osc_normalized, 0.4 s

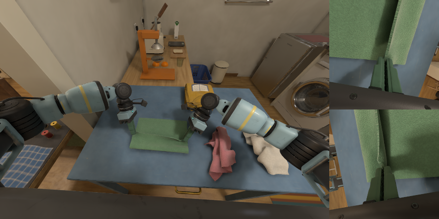R 448 -84 836, -42 42 -80, 88 -1 -47, 3. L 468 176 840, -46 -18 -87, -89 0 46, 2. Base. Head 3 48. Camera 183 4 1332, 67 3 -74, 5 -100 0

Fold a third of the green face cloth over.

[0.018, -0.006, -0.045, -0.001, 0.048, 0.002, 1.00, 0.024, -0.004, -0.046, 0.002, 0.047, -0.001, 1.00, 0.000, 0.000, 0.000, 0.000, 0.000]
